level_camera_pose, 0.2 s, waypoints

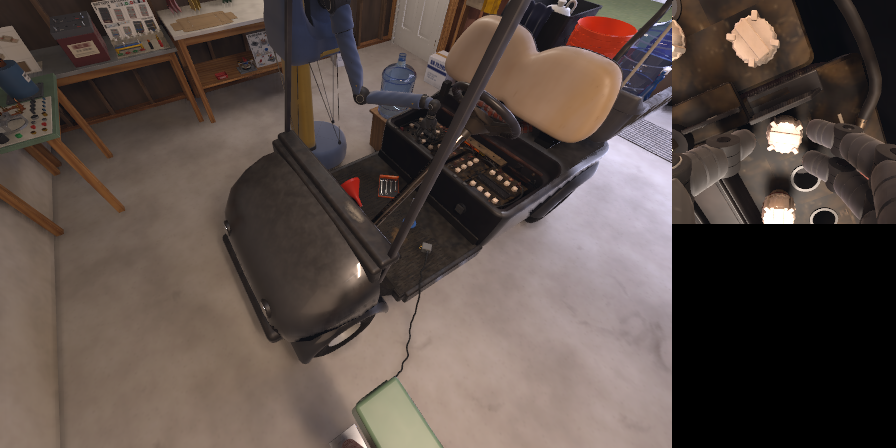R 638 1290 1693, 0 100 0, -100 0 -10, 43, tips 0 -37 178, 15 29 178, -15 28 178. Base. Camera 1822, 0 81 59, 100 0 0
R660822673500600500400500490043t500500500i500500500m500500500 B500500500

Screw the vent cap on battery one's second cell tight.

R659823673500600500407500463042t500503499i500500499
